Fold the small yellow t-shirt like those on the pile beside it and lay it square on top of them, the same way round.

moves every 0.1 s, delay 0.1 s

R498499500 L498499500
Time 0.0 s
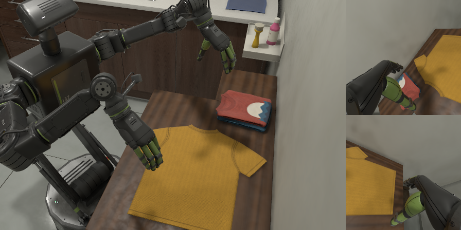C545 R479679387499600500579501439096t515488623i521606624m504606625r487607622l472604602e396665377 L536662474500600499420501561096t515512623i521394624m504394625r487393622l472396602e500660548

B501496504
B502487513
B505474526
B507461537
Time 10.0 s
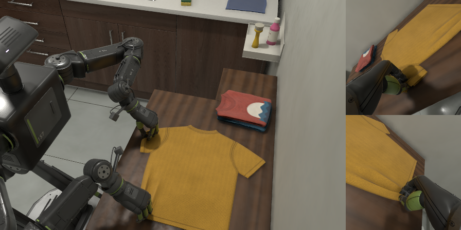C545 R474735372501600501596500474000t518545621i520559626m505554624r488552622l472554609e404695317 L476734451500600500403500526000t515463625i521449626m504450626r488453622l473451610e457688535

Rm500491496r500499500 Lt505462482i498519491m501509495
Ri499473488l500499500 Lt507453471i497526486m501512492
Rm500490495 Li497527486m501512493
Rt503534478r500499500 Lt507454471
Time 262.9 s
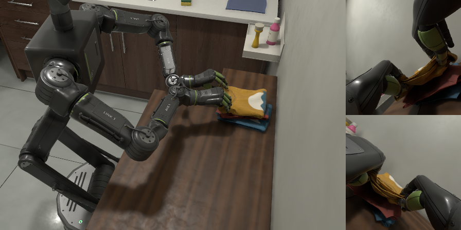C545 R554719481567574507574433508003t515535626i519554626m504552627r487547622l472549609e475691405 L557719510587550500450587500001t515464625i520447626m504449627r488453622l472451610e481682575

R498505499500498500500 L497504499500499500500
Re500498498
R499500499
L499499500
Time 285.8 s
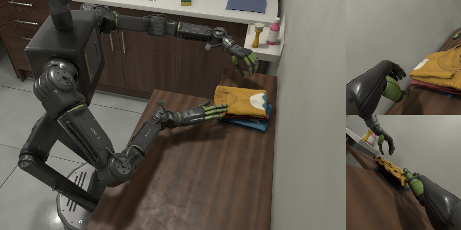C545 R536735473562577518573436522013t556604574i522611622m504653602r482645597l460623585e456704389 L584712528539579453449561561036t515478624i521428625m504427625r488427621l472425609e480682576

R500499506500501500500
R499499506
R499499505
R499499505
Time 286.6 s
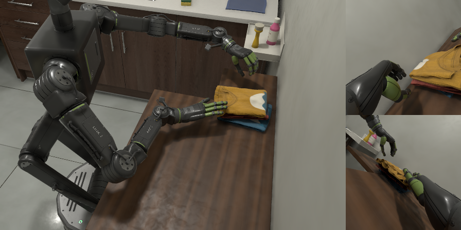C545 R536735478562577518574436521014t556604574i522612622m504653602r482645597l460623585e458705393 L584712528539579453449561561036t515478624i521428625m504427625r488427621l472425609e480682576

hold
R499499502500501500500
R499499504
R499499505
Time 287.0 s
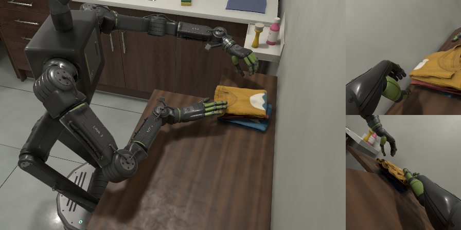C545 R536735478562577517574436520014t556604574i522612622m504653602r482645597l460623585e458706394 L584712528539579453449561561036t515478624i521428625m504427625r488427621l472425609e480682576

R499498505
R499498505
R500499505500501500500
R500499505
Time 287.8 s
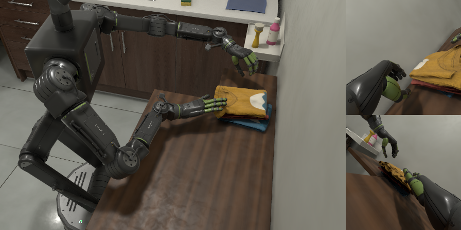C545 R536734483562577517574436520014t556604574i522612622m504653602r482645597l460623585e459707398 L584712528539579453449561561036t515478624i521428625m504427625r488427621l472425609e480682576

R496491499
R494488498500500501500
R490485498499500503500e505492495
R488483497499500503500e506490494
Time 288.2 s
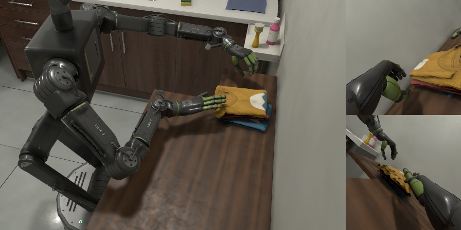C545 R533729482560578516575437520014t556604574i522612622m504653602r482645597l460623585e460705396 L584712528539579453449561561036t515478624i521428625m504427625r488427621l472425609e480682576

R488483497499500503500
R489483497499500503500
R489483497499500503500
R489482497499500504500
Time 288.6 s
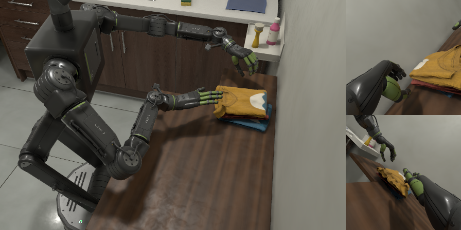C545 R528722481557581515578441521014t556604574i522612622m504653602r482645597l460623585e462701394 L584712528539579453449561561036t515478624i521428625m504427625r488427621l472425609e480682576

R489484497
R493490498500500502500
hold
hold
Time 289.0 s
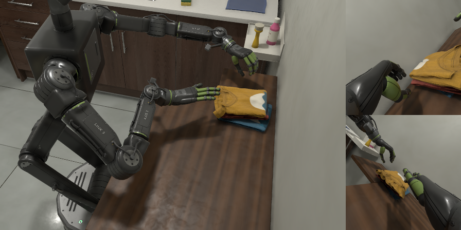C545 R526718480554583515580444521014t556604574i522612622m504653602r482645597l460623585e463700393 L584712528539579453449561561036t515478624i521428625m504427625r488427621l472425609e480682576

R499499500
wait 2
Lt504498501i500496500m500499500
Lt529484498i501477499m500487503r500495501l500499500
Lt548464485i503454491m500460501r498478502l497491499
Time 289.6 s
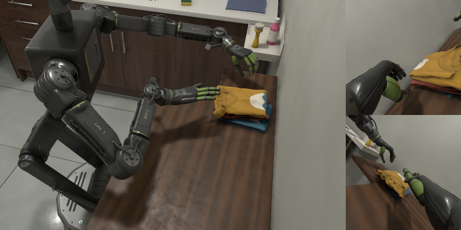C545 R526718481554583515580444521014t556604574i522612622m504653602r482645597l460623585e463700393 L584712528539579453449561561037t524475625i521421626m504424626r488426622l472425609e480682576

Lt547446468i504445480m500442492r497457496l493477494
Lt520439457i504455475m501441479r496444483l490463485
Lt492449461m501464481r497456480l492468483
Lt489472478i502489490l495476483
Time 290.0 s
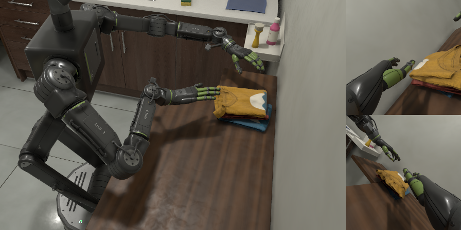C545 R526718481554583515580444521014t556604574i522612622m504653602r482645597l460623585e463700393 L584712528539579453449561561034t568408582i526361602m504356611r483368609l463389597e480682576

Lt493492494i499500500m500498498l498489490
Lt499508506i494522518m499522513r500508505l499497496
Lt494522513i490555529m499569514r502544517l501520512
Lt483535512i493580522m501595480r505586498l510562512
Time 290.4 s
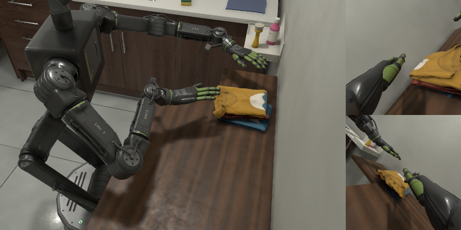C545 R526718481554583515580444521014t556604574i522612622m504653602r482645597l460623585e463700393 L584712528539579453449561561010t558407583i520381618m504382624r483376613l461384591e480682576

Lt470542502i497570507m502575454r506584461l515577483
Lt470536494m502533455r505551451l513557460
Lt480523494i501514497r502514467l509522465
Lt489510495i500503499m501501493
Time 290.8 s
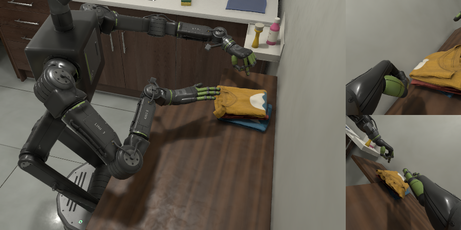C545 R526718481554583515580444521014t556604574i522612622m504653602r482645597l460623585e463700393 L584712528539579453449561561000t527452585i517449626m506456577r490460573l477461566e480682576

Lt495502496i500503499r500500494l501500494
L498502498499498501500t497502498r500500495
L499507495496495504500
L499512494495492506500t499501499i500501500
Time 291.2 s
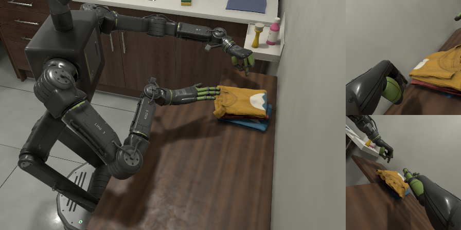C545 R526718481554583515580444521014t556604574i522612622m504653602r482645597l460623585e463700393 L584713528539579452446562557000t521456581i517452625m507457575r490460566l478461560e480683576

L499513493495491506500
L500512493494492506500
L500512493494492506500
L500513493495491506500
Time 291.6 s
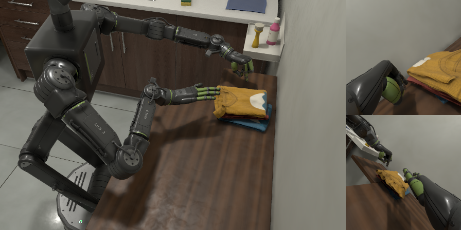C545 R526718481554583515580444521014t556604574i522612622m504653602r482645597l460623585e463700393 L584720525537578450433560544000t521456580i517453624m507457575r490460566l478461560e478687576

L499513493495491507500
L499512494496494505500
L500512494498497502500
L500513494
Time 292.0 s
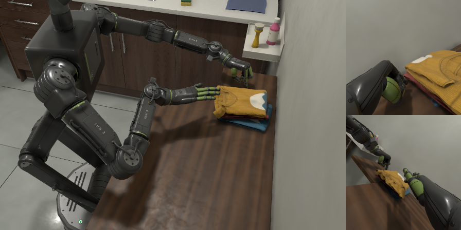C545 R526718481554583515580444521014t556604574i522612622m504653602r482645597l460623585e463700393 L584726522536578449425557534000t521456580i517453624m507457575r490460566l478461560e478689574

L500513495
L501509495
L502503495
L502499494
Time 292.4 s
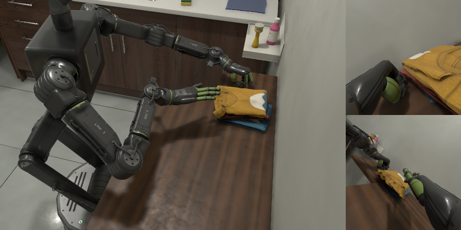C545 R526718480554583515580444521014t556604574i522612622m504653602r482645597l460623585e463700393 L585731520536578449425557534000t521456580i517453624m507457575r490460566l478461560e479692570

L503498494
L503498494
L502498494
L502498495i500498501
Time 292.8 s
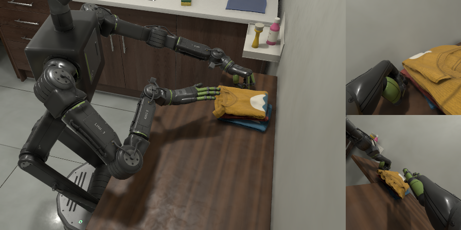C545 R526718480554583515580444521014t556604574i522612622m504653602r482645597l460623585e463700393 L587731518536578449425557534000t521456580i517453624m507457575r490460566l478461560e481691566

L502498494
L503498494
L503498494
L502498494
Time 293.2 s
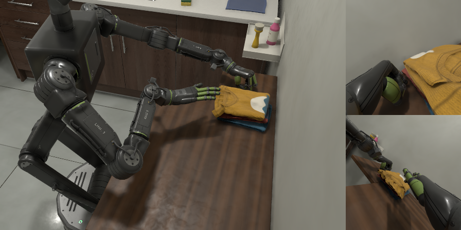C545 R526718480554583515580444521014t556604574i522612622m504653602r482645597l460623585e463700393 L589731516536578449425557534000t521456580i517451625m507457575r490460566l478461560e483690562

L502498495i500501500
L502498494
L502498494
L501498496
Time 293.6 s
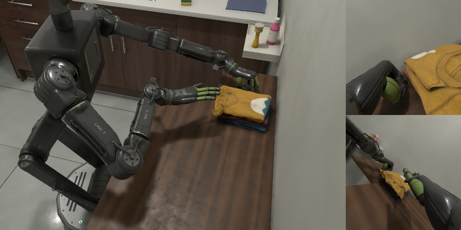C545 R526718480554583515580444521014t556604574i522612622m504653602r482645597l460623585e463700393 L591731513536578449425557534000t521456580i518453624m507457575r490460566l478461560e484690558

Li499499500
hold
L498498499
Li500498501
Li500498501
hold
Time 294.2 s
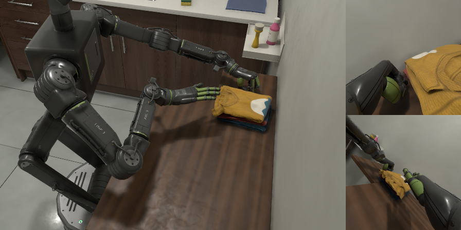C545 R526718480554583515580444521014t556604574i522612622m504653602r482645597l460623585e463700393 L591731513536578449425557534000t521456580i518454624m507457575r490460566l478461560e485689558

hold
L498497500
hold
Li499499500
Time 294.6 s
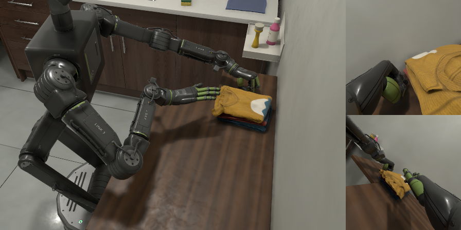C545 R526718480554583515580444521014t556604574i522612622m504653602r482645597l460623585e463700393 L591730513536578449425557534000t521456580i518452625m507457575r490460566l478461560e485689558

hold
L497498500
L496496504i500500501
L493494509i500499501
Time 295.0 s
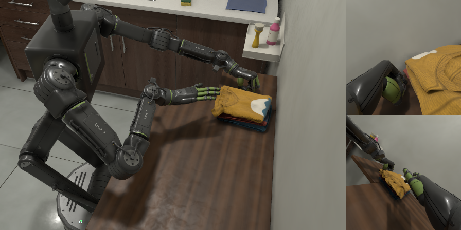C545 R526718480554583515580444521014t556604574i522612622m504653602r482645597l460623585e463700393 L591730513536578449425557534000t521456580i517451625m507457575r490460566l478461560e484689559

L492492510i500501500
L492491510501500500500
L492484506504501500500
L492476503507501501500
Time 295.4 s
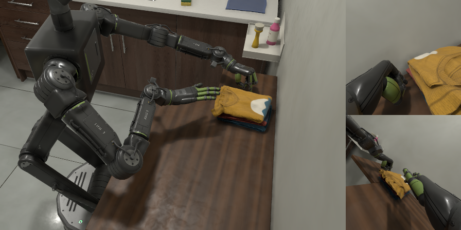C545 R526718481554583515580444521014t556604574i522612622m504653602r482645597l460623585e463700393 L588726518536579451425556536000t521456580i517452625m507457575r490460566l478461560e482688569

L492472501509501501500
L492472501510501501500
L492472501509501502500
L491472502509501502500e504463511
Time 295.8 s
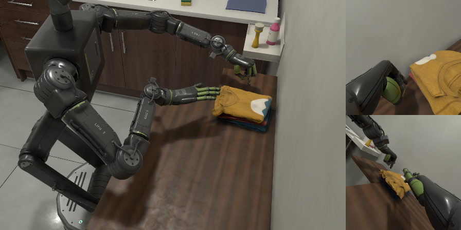C545 R526718480554583515580444521014t556604574i522612622m504653602r482645597l460623585e463700393 L585715519534586462425549544000t521456580i517452624m507457575r490460566l478461560e483672578

L491472501509501502500e502465508
L492472501509501501500
L492473501509501501500
L492475501509501502500
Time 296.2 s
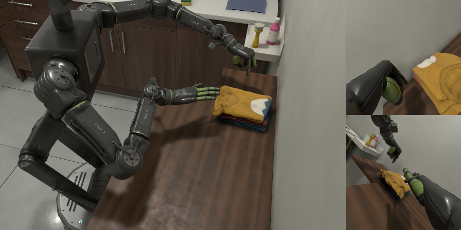C545 R526718480554583515580444521014t556604574i522612622m504653602r482645597l460623585e463700393 L581703520532591474425541551000t521456580i517452624m507457575r490460566l478461560e483656582

L494484500
L497493499
hold
hold
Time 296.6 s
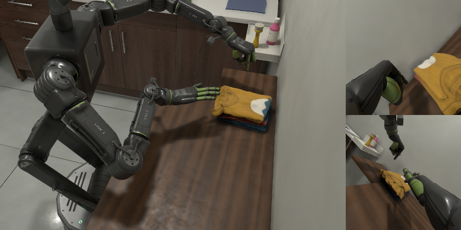C545 R526718480554583515580444521014t556604574i522612622m504653602r482645597l460623585e463700393 L580699521531593478424538553000t521456580i517452624m507457575r490460566l478461560e483651582

hold
hold
L498499498
hold
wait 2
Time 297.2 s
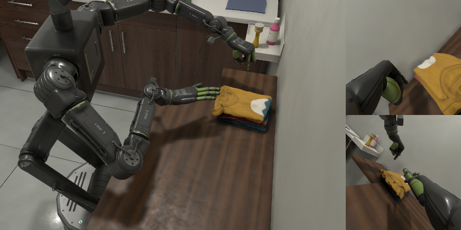C545 R526718481554583515580444521014t556604574i522612622m504653602r482645597l460623585e463700393 L580700521531593478424538553000t521456580i517452624m507457575r490460566l478461560e483651582

R511499487500497499500
R522500475500493498500e494481473
R526500470501491498500
R526500470501491499500
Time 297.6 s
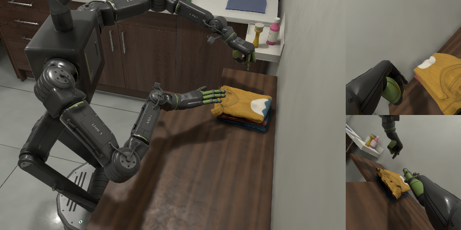C545 R534718473554582519577443528014t556604574i522612622m504653602r482645597l460623585e461694384 L580700521531593478424538553000t521456580i517452624m507457575r490460566l478461560e483651582

R526500471501492498500
R526500472501492498500
R526500472501491498500
R526500473501492498500
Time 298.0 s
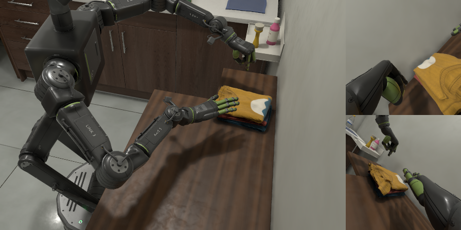C545 R546719460553580527571441537014t556604574i522612622m504653602r482645597l460623585e458687376 L580700520531593478424538553000t521456580i517452624m507457575r490460566l478461560e483651582

R523505479501493498500
R521509486501494498500
R521510490502494499500
R521510491502494499500
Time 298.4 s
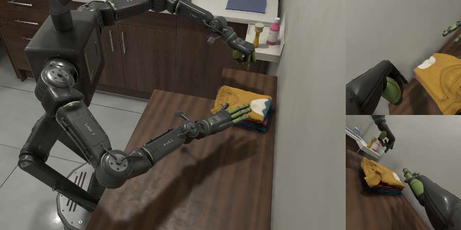C545 R556723453551579534566438543014t556604574i522612622m504653602r482645597l460623585e460685377 L580700520531593478424538553000t521456580i517452624m507457575r490460566l478461560e483651582

R521511490501494498500
R521511490501495498500
R521510490501495498500
R519511491501495499500
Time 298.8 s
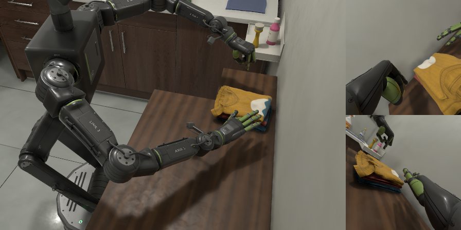C545 R566728449550577540561436547014t556604574i522612622m504653602r482645597l460623585e465685382 L580700520531593478424538553000t521456580i517452624m507457575r490460566l478461560e483651582

R514512497500497499500
R509511504
R506512507500500500500
R505511506
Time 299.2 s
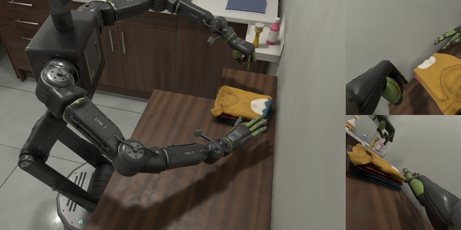C545 R571734449549577542559436549014t556604574i522612622m504653602r482645597l460623585e469687389 L580700520531593478424538553000t521456580i517452624m507457575r490460566l478461560e483651582

R502506504
hold
hold
hold
R501499502
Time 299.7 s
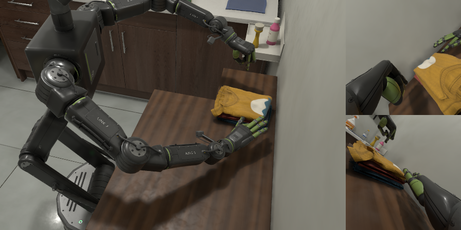C545 R572736450549577541559436549014t556604574i522612622m504653602r482645597l460623585e470689392 L580700520531593478424538553000t521456580i517452624m507457575r490460566l478461560e483651582

R503499504
R504498505
R504498504
R503499504
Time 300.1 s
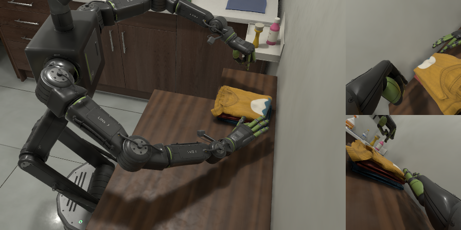C545 R574735452549577541559436549014t556604574i522612622m504653602r482645597l460623585e471688394 L580700520531593478424538553000t521456580i517452624m507457575r490460566l478461560e483651582

R503499504
R503498504
R504498504
R504498504
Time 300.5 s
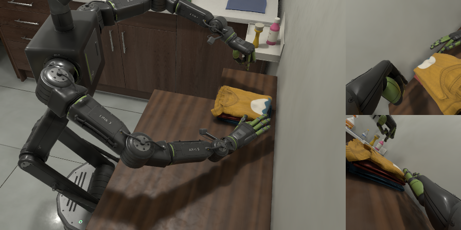C545 R576736454549577541559436549014t556604574i522612622m504653602r482645597l460623585e473688397 L580700520530593478424538553000t521456580i517452624m507457575r490460566l478461560e483651582

R504498505
R503498505
R503499504
R503499504
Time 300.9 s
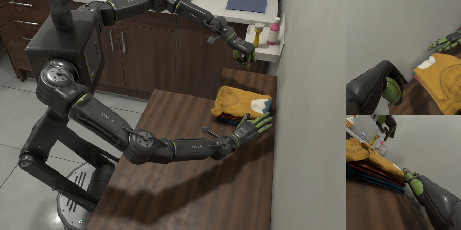C545 R578735456549577541559436549013t556604574i522612622m504653602r482645597l460623585e475688401 L580700520531593478424538553000t521456580i517452624m507457575r490460566l478461560e483651582

R503499504
hold
R499498501
hold
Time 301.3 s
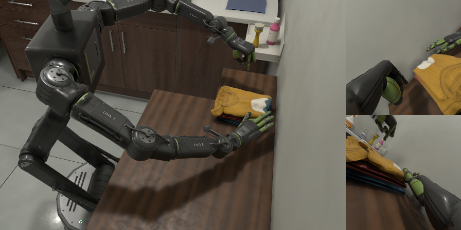C545 R580736457549577541559436549013t556604574i522612622m504653602r482645597l460623585e476688403 L580700521531593478424538553000t521456580i517452624m507457575r490460566l478461560e483651582

hold
Li500499500
Lt507493504i498484504m499500505r500500501
Lt521479508i496450502m498489531r500501515l500501506
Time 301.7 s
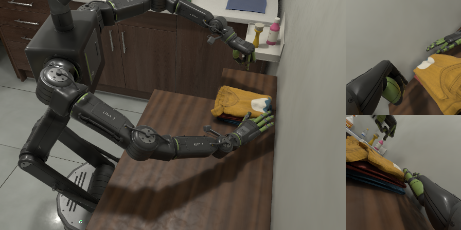C545 R580735457549577541559436549013t556604574i522612622m504653602r482645597l460623585e476688403 L580700520531593478424538553000t522455581i517451625m506457576r490460566l478461560e483651582

Lt530465506i501424488m497446550r497475547l497494527
Lt529458497i510422470m497402529r494424547l487458544
Lt516458483i510452473m499403494r493402518l480423523
Lt507474484i509475479m501442476r495420483l485425497
